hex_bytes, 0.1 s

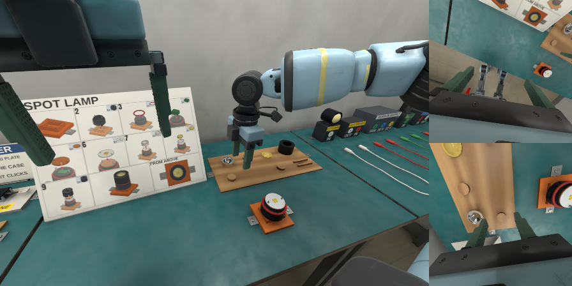R 80 295 383, -1 100 -1, 36 0 -93, 57. L -118 89 156, 0 100 0, 88 0 47, 110. Base. Camera 378, 0 53 85, 100 0 0

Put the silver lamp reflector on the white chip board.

7F66FB8587FA80B7D07B5800800800800800800000800800800
